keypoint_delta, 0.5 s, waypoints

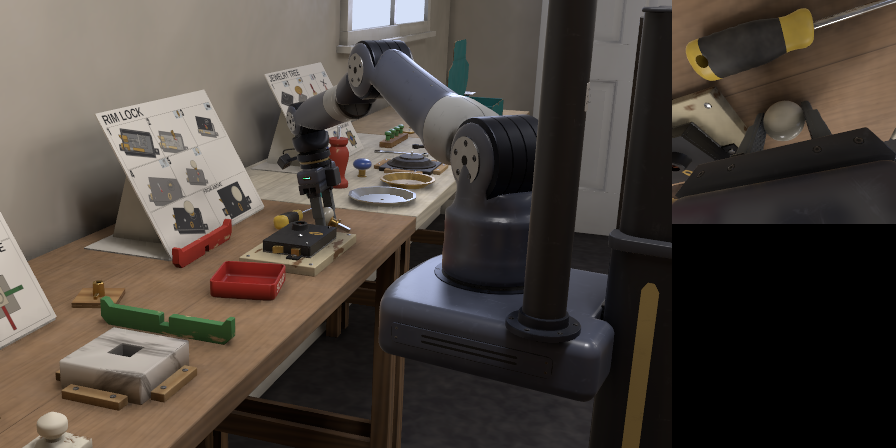R -10 489 1747, 20 98 -7, 34 -1 94, 51. Base. Camera 1266, 1 27 96, 100 -2 0

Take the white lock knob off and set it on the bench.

R500500500495500487504500512 B500500500
